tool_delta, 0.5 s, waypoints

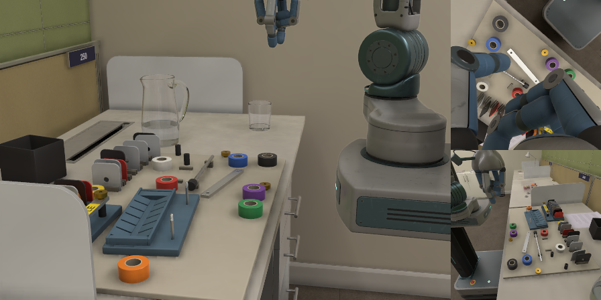R 119 125 1334, 0 100 0, -31 0 -95, 59, tips 0 -39 157, -18 0 123, 0 39 157, 22 0 95. Base. Camera 480, 0 29 96, 100 1 0

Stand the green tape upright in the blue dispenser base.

R505629636500500553501i493500488m500501500r502500504
